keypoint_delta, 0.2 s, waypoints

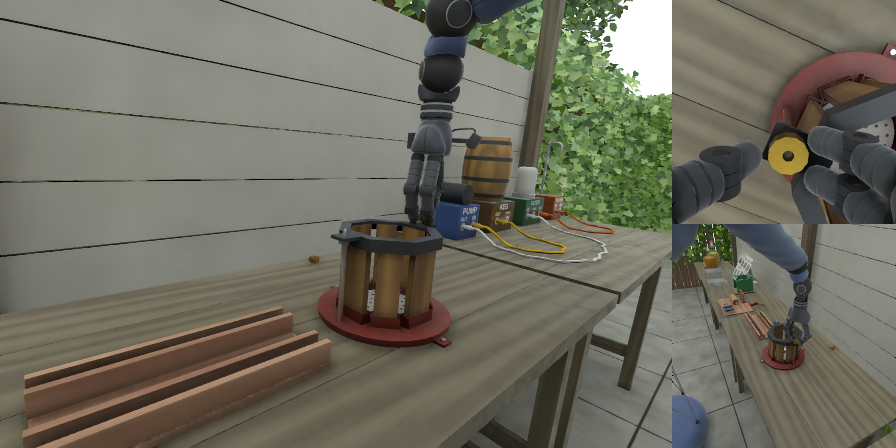R 186 111 697, 0 100 0, -51 0 -86, 31, tips 0 -27 176, 15 26 178, -15 26 178. Base. Camera 297, 1 20 98, 100 -6 0

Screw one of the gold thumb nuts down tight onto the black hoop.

R498500499481500512520499490t500500500i500500500m500500500 B500500500
